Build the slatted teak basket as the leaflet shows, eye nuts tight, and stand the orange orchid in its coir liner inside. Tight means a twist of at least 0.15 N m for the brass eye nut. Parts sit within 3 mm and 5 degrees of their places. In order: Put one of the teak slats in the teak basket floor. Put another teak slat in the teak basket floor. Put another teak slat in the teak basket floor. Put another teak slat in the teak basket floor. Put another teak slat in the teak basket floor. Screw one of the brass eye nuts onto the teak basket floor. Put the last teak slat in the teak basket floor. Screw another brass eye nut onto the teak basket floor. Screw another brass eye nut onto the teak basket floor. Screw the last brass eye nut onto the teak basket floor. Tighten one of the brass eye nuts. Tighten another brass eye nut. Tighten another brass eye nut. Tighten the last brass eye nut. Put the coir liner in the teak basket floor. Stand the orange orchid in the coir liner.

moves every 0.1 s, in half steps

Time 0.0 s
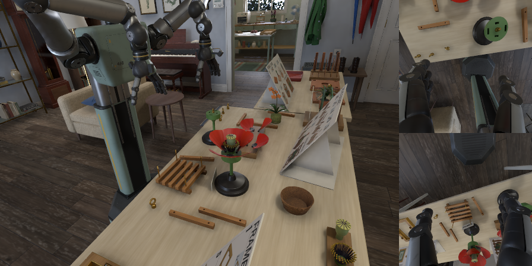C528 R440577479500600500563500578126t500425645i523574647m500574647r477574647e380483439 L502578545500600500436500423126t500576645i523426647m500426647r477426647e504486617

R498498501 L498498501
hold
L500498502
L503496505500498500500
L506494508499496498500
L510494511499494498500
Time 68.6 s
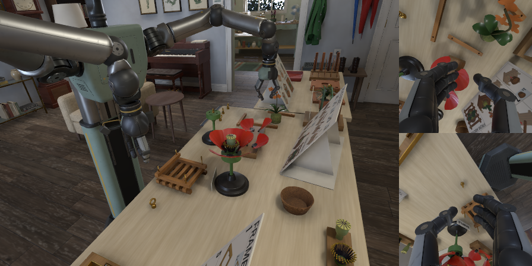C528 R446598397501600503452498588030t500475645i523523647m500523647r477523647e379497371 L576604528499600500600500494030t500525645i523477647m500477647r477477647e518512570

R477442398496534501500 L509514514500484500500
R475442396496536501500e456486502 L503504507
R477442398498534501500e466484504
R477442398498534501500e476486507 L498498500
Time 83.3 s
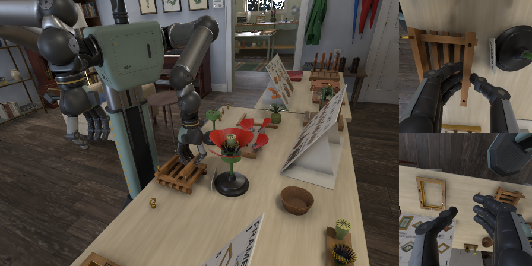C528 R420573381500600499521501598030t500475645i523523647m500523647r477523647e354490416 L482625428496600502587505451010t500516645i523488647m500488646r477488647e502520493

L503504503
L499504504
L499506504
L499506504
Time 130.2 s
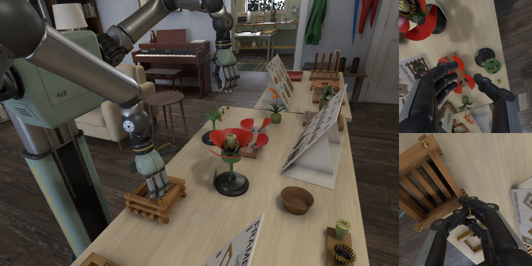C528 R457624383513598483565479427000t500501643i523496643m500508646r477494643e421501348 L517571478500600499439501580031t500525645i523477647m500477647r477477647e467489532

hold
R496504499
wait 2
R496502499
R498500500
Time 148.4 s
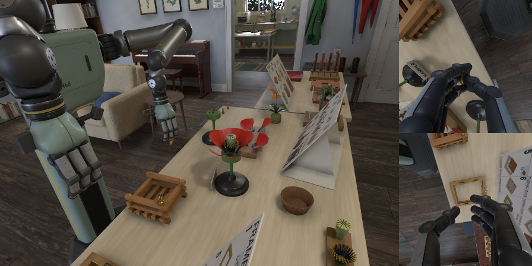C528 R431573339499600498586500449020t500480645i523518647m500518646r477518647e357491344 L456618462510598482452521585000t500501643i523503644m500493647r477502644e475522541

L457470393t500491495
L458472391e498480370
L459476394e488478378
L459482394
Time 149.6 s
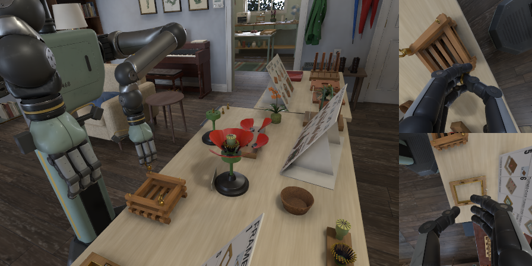C528 R431573339500600499586500449020t500480645i523518647m500518646r477518647e357491344 L442619423510598482452520585000t500501642i523503643m500493647r477503644e470523494

hold
Lm500511495r500501499
L499498504500498500500
hold
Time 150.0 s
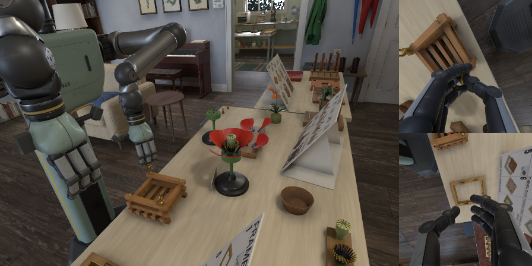C528 R431573339500600499586500449020t500480645i523518647m500518646r477518647e357491344 L442619423510598482451520585000t500501642i523503643m500493647r477504643e470523494

L500498502
L500500502
L499508504499498498500
L501516506499496498500
L501516504500496500500
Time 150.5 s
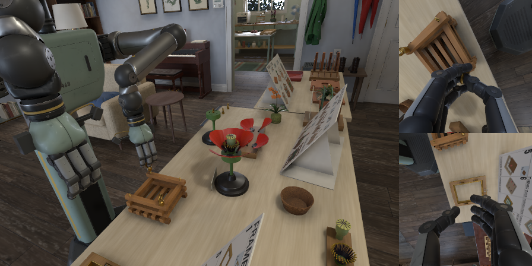C528 R431573339500600499586500449020t500480645i523518647m500518646r477518647e357491344 L442621423511598482450521584000t500501643i523503643m500493647r477504643e470525493

L500510502500498500500
L498506501e499502496
L497504503e499498498
hold
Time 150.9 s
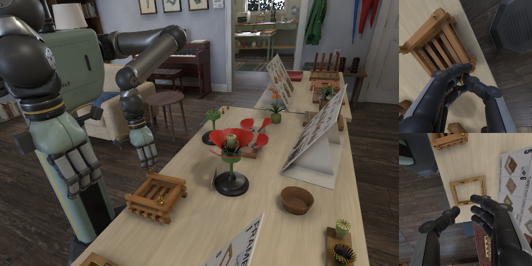C528 R431573339500600499586500449020t500480645i523518647m500518646r477518647e357491344 L442623423511598482449521584000t500501642i523503643m500493647r477504643e470525493

L499500504
hold
hold
hold
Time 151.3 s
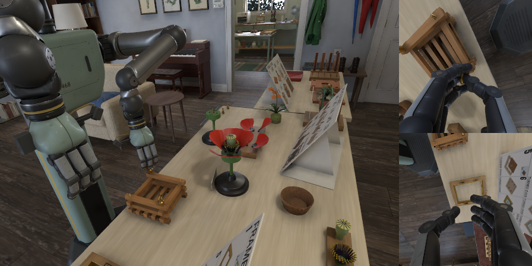C528 R431573339500600499586500449020t500480645i523518647m500518646r477518647e357491344 L442623424511598482449521584000t500501642i523503643m500494647r477504643e470525493

hold
L499498504
L501498506
hold
hold
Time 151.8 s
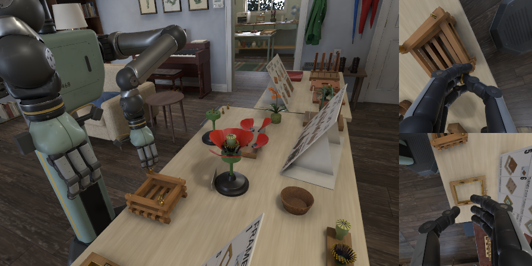C528 R431573339500600499586500449020t500480645i523518647m500518646r477518647e357491344 L442623424511598482449521584000t500501642i523503643m500493647r477504643e470525493

hold
L499504504
L499506504t500492496r500500501
L500504502503508503500
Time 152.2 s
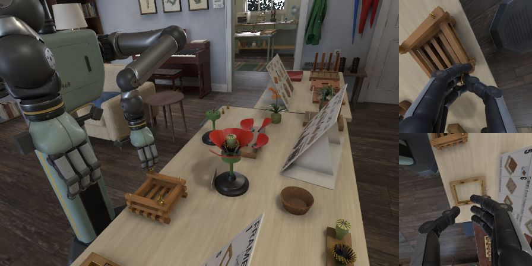C528 R431573339500600499586500449020t500480645i523518647m500518646r477518647e357491344 L442624424511598482450521584000t500501642i523503643m500494647r477504643e470526493

L500500502507520504500
L502500500511542505500
L504500501517568506500e495486488
L504500499519592505500
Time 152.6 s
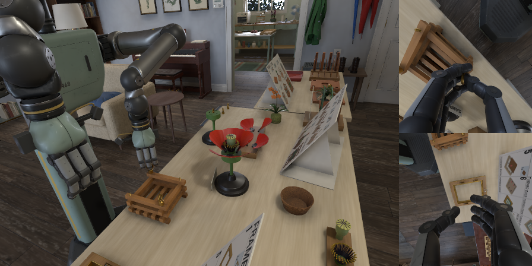C528 R431573339500600499586500449020t500480645i523518647m500518646r477518647e357491344 L443624424502599490485511598000t500501643i523503643m500493647r477504644e470524493

L504500499520610501500e479468460
L502500499515614497500
L502502499511614496500m500512496
L500502498505616497500m500511496r500499500e476466470
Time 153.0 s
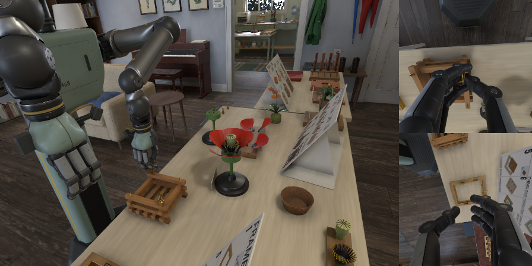C528 R431573339500600499586500449020t500480645i523518647m500518646r477518647e357490344 L443624424500600499555501583000t500503643i523503643m500492647r477504644e466517486

L500502498502616499500
L500502500500616500500
L498502500500614500500e481472483
L498502500500614500500
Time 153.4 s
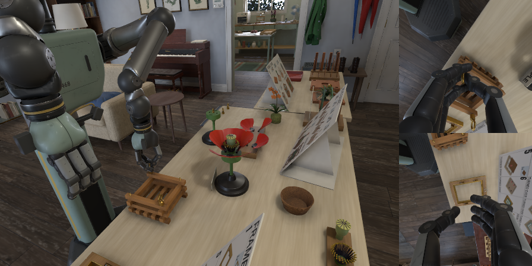C528 R431573339500600499586500449020t500480645i523518647m500518646r477518647e357491344 L444624423500600500600500502000t500503644i523503643m500491648r477503644e462510482

L496502499500614500500
L496502501500616500500e474470478
L496502501500618500500
L496502501500616500500e485486486
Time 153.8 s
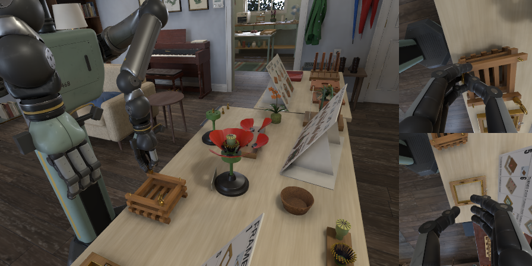C528 R431573339500600499586500449020t500480645i523518647m500518646r477518647e357490344 L443624422500600500567500426000t500503644i523503643m500491648r477503644e457503478

L495502503500614500500e494500492
L495502503500616500500e499504496
L497502505500616500500e502506499
L497502505498614500500e499504496
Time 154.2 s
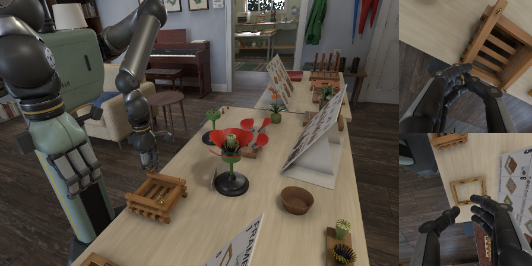C528 R431573339500600499586500449020t500480645i523518647m500518646r477518647e357490344 L443624422500600501488500401000t500503644i523503643m500491648r477503644e456503478

L497502505498614500500e499502498
L497504505500616500500e502508499
L499502506500614500500e500504498
L499502506500616500500e502504500
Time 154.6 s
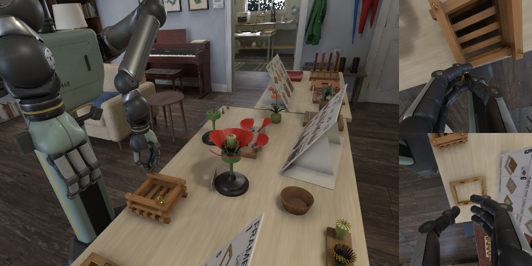C528 R431573339500600499586500449020t500480645i523518647m500518646r477518647e357490344 L442624422500600501417500444000t500503644i523503643m500491648r477503644e456502477

L501504506498614500500e500504498
L499504506498616501500e500500500
L501502504500612502500
L501502504500596500500
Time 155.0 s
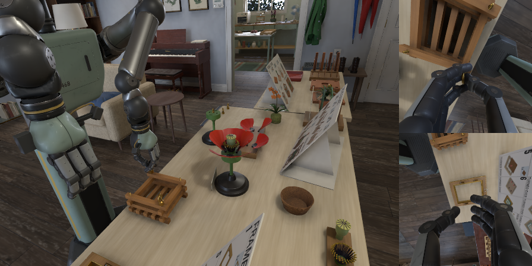C528 R431573339500600499586500449020t500480645i523518647m500518646r477518647e357490344 L442624423500600500401500514000t500503644i523503643m500491648r477503644e455501477

L501502502500574500500
L500502502500542500500
hold
hold
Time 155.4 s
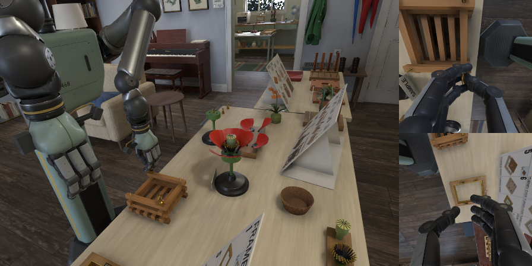C528 R431573339500600499586500449020t500480645i523518647m500518646r477518647e357490344 L442624423501600501412500548000t500503644i523503643m500491648r477503644e452498476

L498502500500482502500t500493497i500497501m500510497r500497501
L496502499500468502500t500499500i500495502m500505498r500495502
L496502499498476501500t500504501i500493502m500501499r500493502
L498502500498490500500t500507501i500490502m500497499r500490502
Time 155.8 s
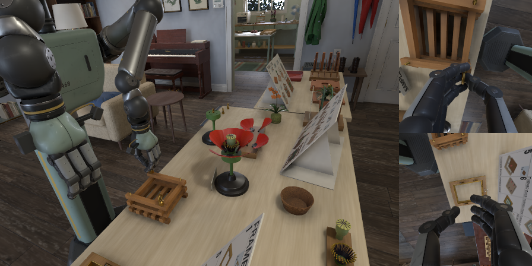C528 R431573339500600499586500449020t500480645i523518647m500518646r477518647e357490344 L442624423500600500406500535000t500504644i523499645m500491648r477499645e454499477

L498502501500496500500t500510500i500488501m500494499r500489501
Lt500512500i500487501m500490499r500487501
L498500501t500511501i500489501m500487500r500489501
Lm500492500
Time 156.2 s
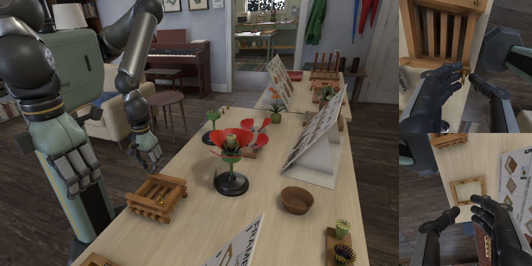C528 R431573339500600499586500449020t500480645i523518647m500518646r477518647e357490344 L442624423500600500406500534018t500516645i523485646m500481646r477485647e454500476

Lt500505500m500498500r500496500
Lm500502500
L500496502m500503500
L500482502
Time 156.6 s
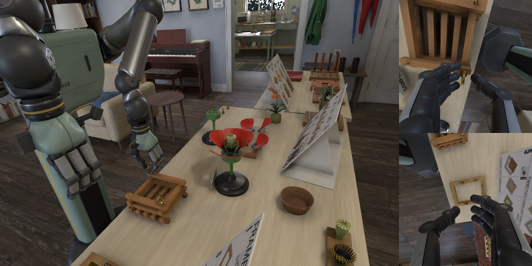C528 R431573339500600499586500449020t500480645i523518647m500518646r477518647e357490344 L442624423500600500406500533021t500519645i523482647m500481646r477482647e454500476

L499464504500498500500
L504440517500484500500
L513424534498466500500t500502500i500498500m500498500r500498500
L527432558499436498500t500503500i500497500m500497500r500497500
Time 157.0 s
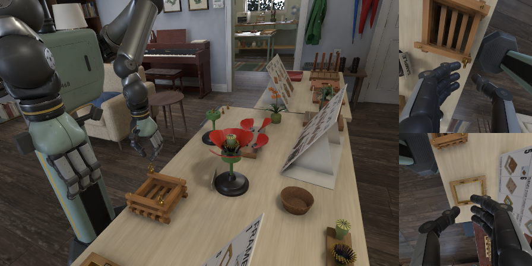C528 R431573339500600499586500449020t500480645i523518647m500518646r477518647e357490344 L444611427501600499401501516022t500520645i523482647m500481646r477481647e454492484

L538450583500408498500i500497500
L543468595502396499500
L546478593503394497500
L546484593503390497500
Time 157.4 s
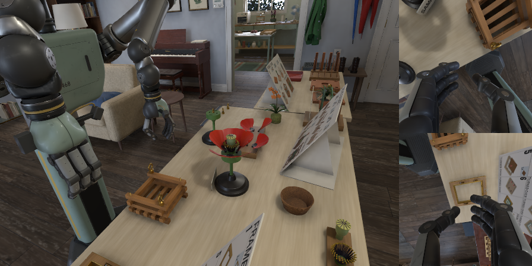C528 R431573339500600499586500449020t500480645i523518647m500518646r477518647e357490344 L454604447502600501418503442026t500522645i523479647m500479646r477479647e462489504

L542486592503392497500e520502587
L543488596504392499500e514504588
L543488595504394499500e512508587
L543490595504394499500e516528596
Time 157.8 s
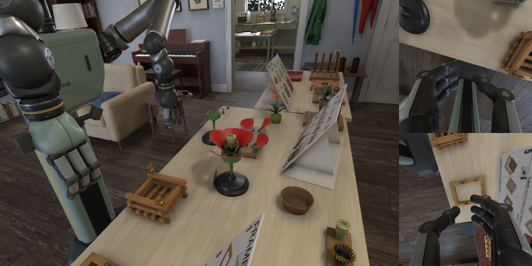C528 R431573339500600499586500449020t500480645i523518647m500518646r477518647e357490344 L463602467501600505485505401026t500522645i523479647m500479646r477479647e466490525

L545492595504394501500e513540600
L545494597506390501500
L545492597506392501500
L543492595504394501500
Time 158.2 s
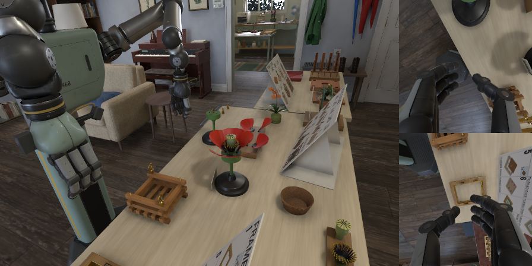C528 R431573339500600499586500449020t500480645i523518647m500518646r477518647e357490344 L473600488494600505562508422026t500522645i523479647m500479646r477479647e466497547

L543494595504394501500
L543496595503394503500e473530586
L545496597503392503500e468530585
L545496597501392502500e465536578
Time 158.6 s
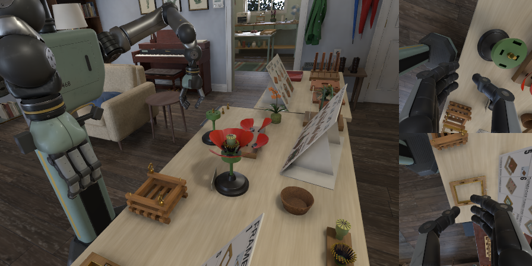C528 R431573339500600499586500449020t500480645i523518647m500518646r477518647e357491344 L483600508489599500599511491026t500523645i523479647m500479646r477479647e460504568

L547500597501392502500e462536575
L547502595501394502500
L548504594500394502500
L551510590500394502500
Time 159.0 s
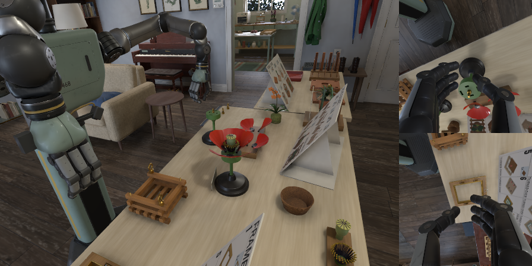C528 R431573339500600499586500449020t500480645i523518647m500518646r477518647e357491344 L494601528490599490575514565026t500523645i523479647m500479646r477479647e451514584

L553516587500394502500
L556522583498392501500e475528529
L558524577498394500500e478528526
L557528579498392500500e483536521
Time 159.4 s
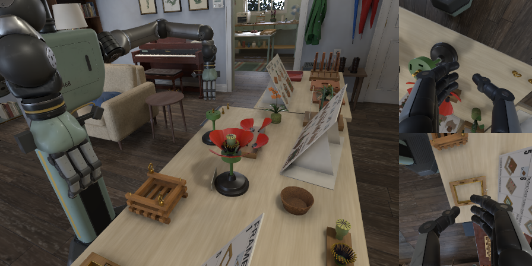C528 R431573339500600499586500449020t500480645i523518647m500518646r477518647e357491344 L506605544498599483514517598026t500523645i523479647m500479646r477479647e445522592

L553532580498394500500e486532515
L550532584499392498500e487526511
L550532586499392496500
L538534589499394496500
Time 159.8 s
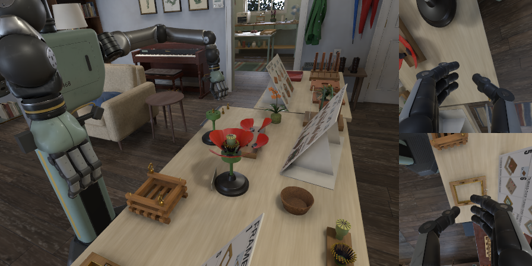C528 R431573339500600498586500449020t500480645i523518647m500518646r477518647e357491344 L519613565512598486432519571026t500523645i523479647m500479646r477479647e441528596

L529538593499394496500
L525544594501396496500
L522548589501402496500
L516554572501424496500
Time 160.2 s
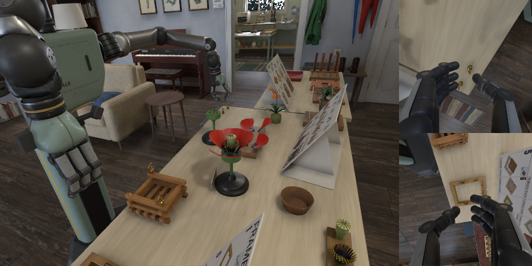C528 R431572339500600498586500449020t500480645i523518647m500518646r477518647e357491344 L524624585520598498402520506026t500523645i523479647m500479646r477479647e440531597

L508556545501452496500
L503544521500474498500
L499528506
L498512500500498498500
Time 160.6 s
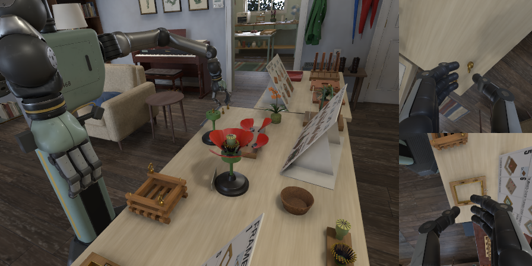C528 R431573339499600498586500449020t500480645i523518647m500518646r477518647e357491344 L525633590520598501403520489026t500523645i523479647m500479646r477479647e442533595

hold
hold
hold
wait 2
L497496495
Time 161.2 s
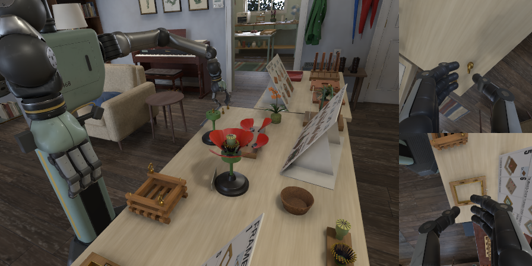C528 R431573339499600498586500449020t500480645i523518647m500518646r477518647e357491344 L526633589521598501403521489026t500523645i523479647m500479646r477479647e442533595

hold
L497496497
hold
hold
L498504500
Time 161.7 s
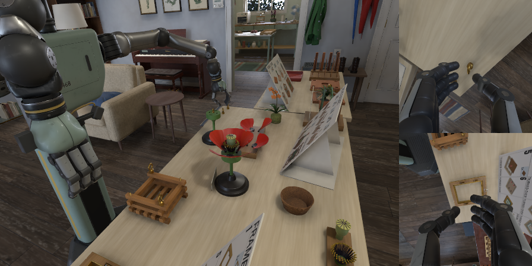C528 R431573339499600498586500449020t500480645i523518647m500518646r477518647e357491344 L526633589521598501403521489026t500523645i523479647m500479646r477479647e442533595

L496512501
L494524501
L494534501
L496534499
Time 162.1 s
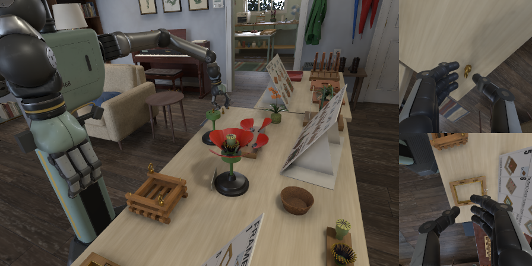C528 R431573339500600498586500449020t500480645i523518647m500518646r477518647e357491344 L525638589521598501403521489026t500523645i523479647m500479646r477479647e443534594

L496530499t500499500i500502500m500501500r500502500
L496522499t500495500i500505500m500505500r500505500
L496510499
L498502500i500506500m500505500r500505500
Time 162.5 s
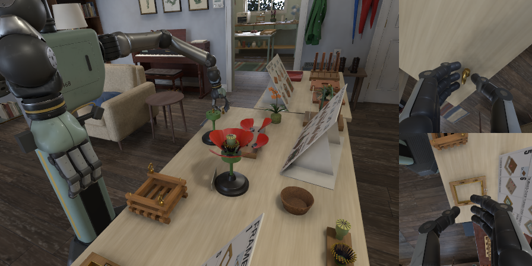C528 R431573339499600498586500449020t500480645i523518647m500518646r477518647e357491344 L525644589521598501403521489019t500519645i523483647m500483647r477483647e445535593

Lt500495500i500506500m500505500r500505500
Lt500496500i500506500m500505500r500505500
Lt500496500i500506500m500505500r500505500
Lt500496500i500506500m500505500r500505500
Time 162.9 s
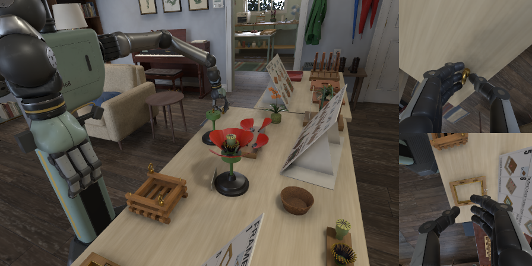C528 R431573339500600498586500449020t500480645i523518647m500518646r477518647e357491344 L525644589521598501403521489011t500515645i523489647m500487647r477488647e445535593

Lt500496500i500506500m500505500r500505500
Lt500496500i500505500m500505500r500505500
Lt500496500m500505500r500505500
Lt500496500m500505500r500504500
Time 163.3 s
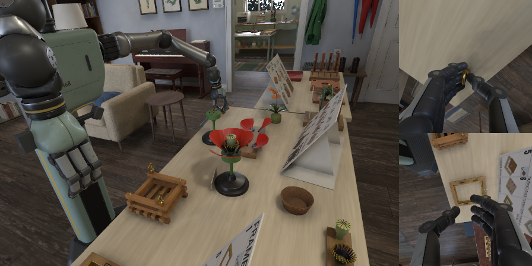C528 R431573339499600498586500449020t500480645i523518647m500518646r477518647e357491344 L525644589521598501403521489000t500511645i523495647m500493647r477494647e445535593

Lt500496500
Lt500495501m500501500
Lt500497499i500503499m500502499r500502499
Lt500496497i500504498m500503498r500503498
Lt500495497i500506498m500506498r500505498
Li500504499r500504499
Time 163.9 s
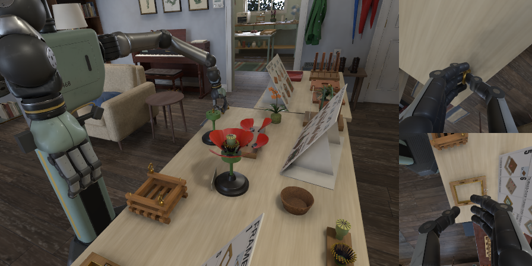C528 R431573339500600498586500449020t500480645i523518647m500518646r477518647e357491344 L525644589521598501403521489000t500506644i523499646m500495647r477498645e445535593

L498500500m500505499
hold
hold
L496484499
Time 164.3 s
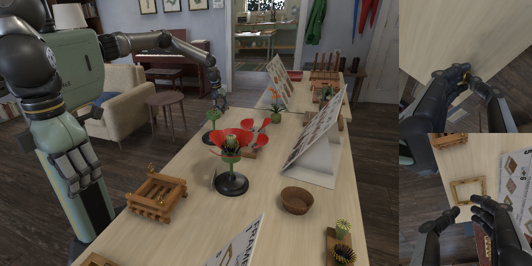C528 R431573339500600498586500449020t500480645i523518647m500518646r477518647e357491344 L525644589521598501403521489000t500506644i523501645m500494648r477500645e445535593

L497464495
L497436479500502500500
L492414457500504500500t500495498i500501500
L484408428500508500500m500506497r500501500
